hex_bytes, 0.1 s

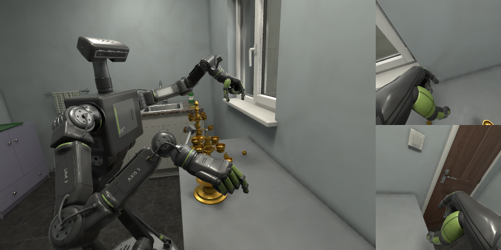R 96 322 437, 46 89 6, 75 -35 -56, 41, tips 15 8 124, 15 85 125, 6 43 74, -10 40 66, -22 39 60. L 222 147 904, 8 94 -34, -98 0 -22, 41, tips 15 -8 124, 15 -86 126, 7 -43 74, -10 -41 66, -22 -39 60. Base. Camera 572, -2 28 96, 100 8 0

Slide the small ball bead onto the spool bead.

80080080080080080092580080080080080080080080080080080080080080080070479D8688517EC73191B800800800800800800800800800800800800800800800800800800
